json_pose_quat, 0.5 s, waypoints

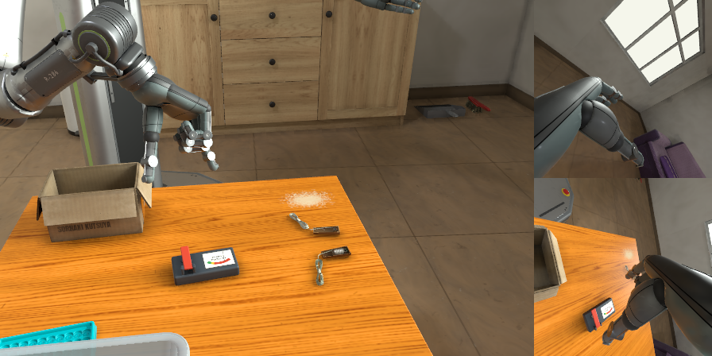R 550 -339 161, 35 -24 -91, 12 97 -21, 83, tips 18 -13 147, 18 124 148, 8 52 88, -11 48 78, -25 46 71. L 547 472 355, 74 -67 -6, -67 -74 8, 114, tips 18 13 147, 25 -124 148, 5 -124 149, -15 -125 145, -33 -123 122. Camera 1116 -834 546, -54 69 -48, 79 61 -1
{"right": {"position": [0.550, -0.339, 0.161], "rotation": [0.183, 0.042, 0.976, -0.114], "gripper": 0.083, "thumb": [0.018, -0.013, 0.147], "index": [0.018, 0.124, 0.148], "middle": [0.008, 0.052, 0.088], "ring": [-0.011, 0.048, 0.078], "little": [-0.025, 0.046, 0.071]}, "left": {"position": [0.547, 0.472, 0.355], "rotation": [0.274, 0.690, -0.236, 0.627], "gripper": 0.114, "thumb": [0.018, 0.013, 0.147], "index": [0.025, -0.124, 0.148], "middle": [0.005, -0.124, 0.149], "ring": [-0.015, -0.125, 0.145], "little": [-0.033, -0.123, 0.122]}}

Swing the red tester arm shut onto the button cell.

{"done": true}
